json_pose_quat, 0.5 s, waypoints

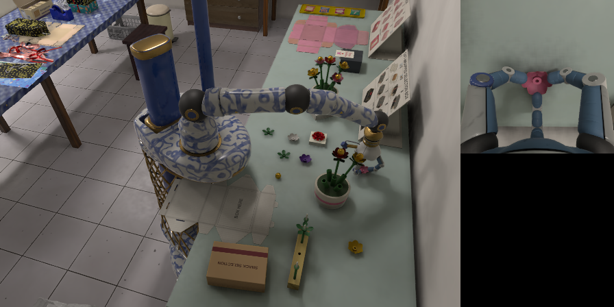R 493 465 13, 0 0 -100, -2 100 0, 36, tips 0 -26 133, 22 13 133, -23 13 133. Base. Camera 886 -538 1085, -55 45 -70, 67 74 -5
{"arm": {"position": [0.493, 0.465, 0.013], "rotation": [0.001, -0.011, 1.000, 0.002], "gripper": 0.036, "thumb": [0.000, -0.026, 0.133], "index": [0.022, 0.013, 0.133], "middle": [-0.023, 0.013, 0.133]}, "base": [0.000, 0.000, 0.000]}

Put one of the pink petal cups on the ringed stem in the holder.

{"arm": {"position": [0.504, 0.454, 0.181], "rotation": [0.002, -0.009, 1.000, 0.003], "gripper": 0.021, "thumb": [0.000, -0.024, 0.132], "index": [0.019, 0.011, 0.131], "middle": [-0.019, 0.011, 0.131]}}
